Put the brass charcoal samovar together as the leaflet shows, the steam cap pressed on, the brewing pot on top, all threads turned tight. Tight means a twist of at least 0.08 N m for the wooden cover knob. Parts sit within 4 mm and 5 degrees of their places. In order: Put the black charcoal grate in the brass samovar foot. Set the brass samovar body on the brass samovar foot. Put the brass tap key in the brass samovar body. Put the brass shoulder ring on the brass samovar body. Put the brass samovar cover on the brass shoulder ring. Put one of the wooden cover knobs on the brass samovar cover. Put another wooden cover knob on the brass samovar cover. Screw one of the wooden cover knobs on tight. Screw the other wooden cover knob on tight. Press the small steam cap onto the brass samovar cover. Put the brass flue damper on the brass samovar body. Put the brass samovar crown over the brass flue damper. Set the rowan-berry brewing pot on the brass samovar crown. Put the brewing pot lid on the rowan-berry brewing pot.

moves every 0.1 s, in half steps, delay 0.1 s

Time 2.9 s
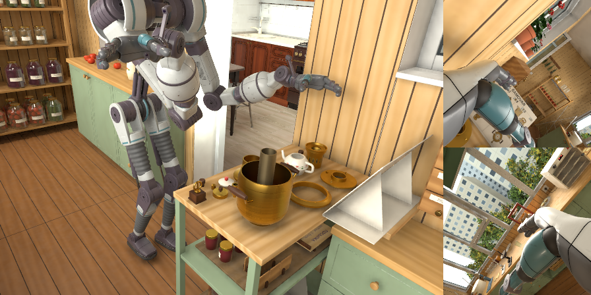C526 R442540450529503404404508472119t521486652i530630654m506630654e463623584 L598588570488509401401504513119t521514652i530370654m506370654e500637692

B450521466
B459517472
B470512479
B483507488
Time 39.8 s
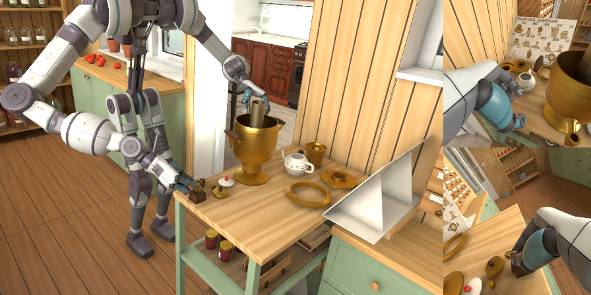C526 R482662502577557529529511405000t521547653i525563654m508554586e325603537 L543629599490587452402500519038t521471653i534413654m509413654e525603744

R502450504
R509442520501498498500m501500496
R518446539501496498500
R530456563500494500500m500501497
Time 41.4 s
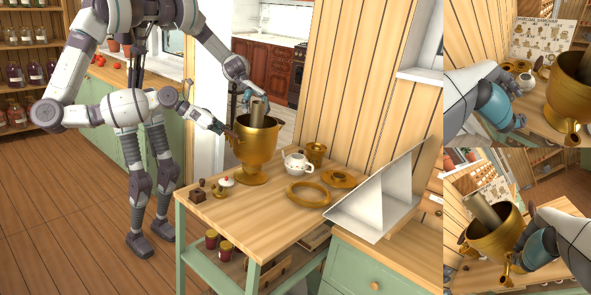C526 R511628562571556543546511412000t521547653i525563654m509556579e349620543 L543629599491587452402500518038t521471653i534413654m509413654e525603744

R533482572500492500500e553530521
R521502543e530518516
R508518517e507508511
R499518502
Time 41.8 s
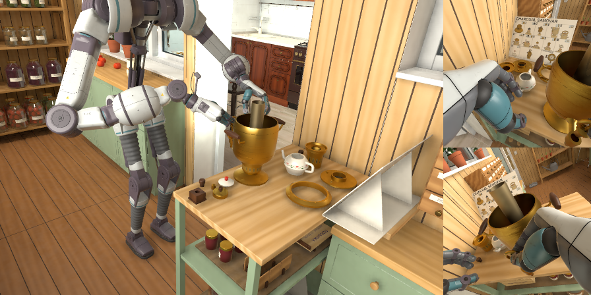C526 R516628572569556545548511413000t521547653i525563654m509556579e356624546 L543629599490587452402499518038t521471653i534413654m509413654e525603744

hold
hold
hold
R502508497501496505500
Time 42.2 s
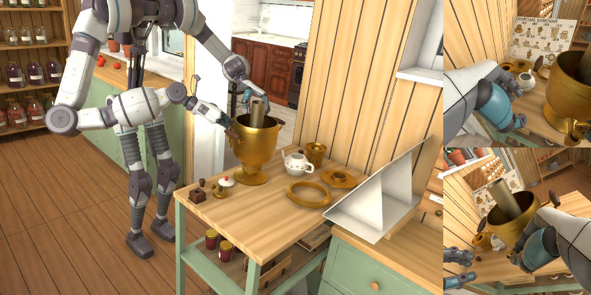C526 R516629572569556546549511413000t521547653i525563654m509556579e356624547 L543629599490587452402499518038t521471653i534413654m509413654e525603744

R504518493504494509500t504514496i502489496
R504528493
R502532497
R500528500
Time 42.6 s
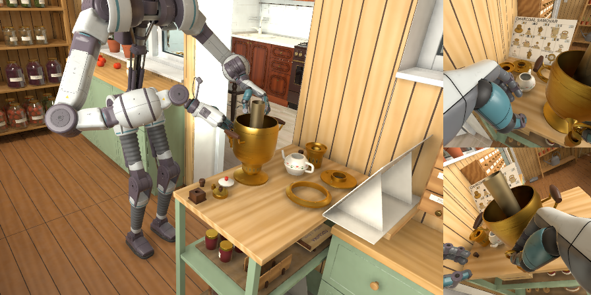C526 R516634571565558548550514415000t522548653i525564655m509556579e356623545 L543629599490587452402499519038t521471653i534413654m509413654e525603744

R499518502
R500512500
R498508499
hold
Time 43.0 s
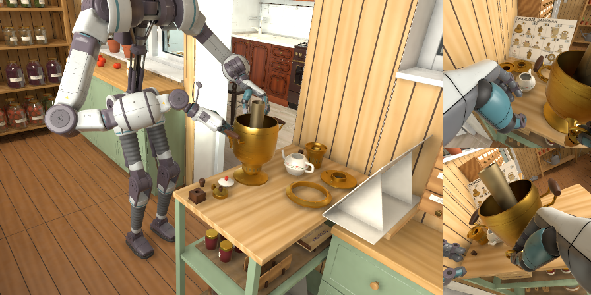C526 R516637571566558548550514415000t522548653i525564655m509556579e356624546 L543629599490587452402500518038t521471653i534413654m509413654e525603744

R500502500
hold
hold
Rt503509497i502490497
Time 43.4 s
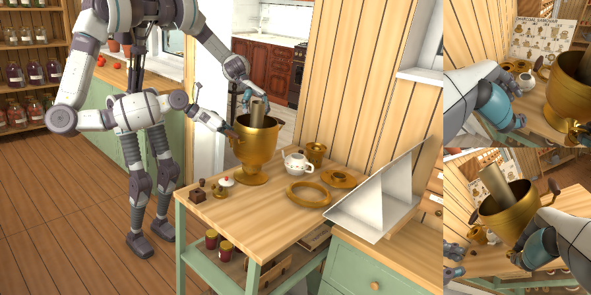C526 R516637571566558548550514415000t522548653i525564655m509556579e356624546 L543629599490587452402500519038t521471653i534413654m509413654e525603744

Rt501503499i501497499
Rt500499500i500500499
Ri499501500
Rt500501499i499504500
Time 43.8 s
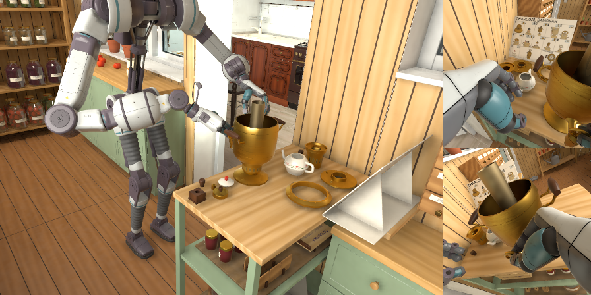C526 R516637571566558548550514415000t521544654i526563654m509556579e356624546 L543629599490587452402499519038t521471653i534413654m509413654e525603744

Ri499504500
Rt501500499i499509501
Rt500496499i498514499m500499504
Rt500491499i497523499m500500507
